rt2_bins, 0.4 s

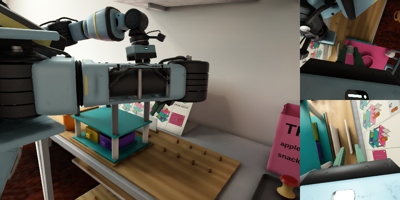R 621 -129 109, 1 49 -87, 100 -1 1, 30. L 502 -162 273, 0 -26 -97, -100 2 0, 21. Base. Camera -61 -621 417, 76 58 -29, 62 -78 5

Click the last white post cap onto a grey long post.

0 128 128 128 128 128 128 186 128 125 126 128 128 128 227 128 128 128
